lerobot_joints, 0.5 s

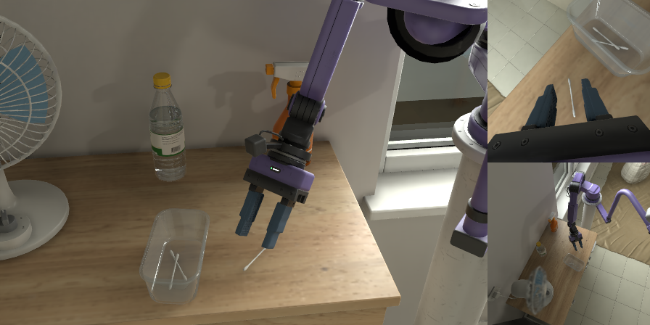R joints 56 -114 54 109 -54 -27 -158, 258 323 53, -3 63 -78, 100 5 0, 40. Camera -112 820 624, 51 -64 -57, -78 -62 0
{"j1.pos": 56.3, "j2.pos": -113.8, "j3.pos": 53.7, "j4.pos": 109.4, "j5.pos": -54.1, "j6.pos": -26.6, "j7.pos": -158.2, "grip.pos": 43}

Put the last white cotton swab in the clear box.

{"j1.pos": 54.0, "j2.pos": -111.9, "j3.pos": 56.7, "j4.pos": 109.3, "j5.pos": -48.9, "j6.pos": -28.4, "j7.pos": -163.5, "grip.pos": 26}
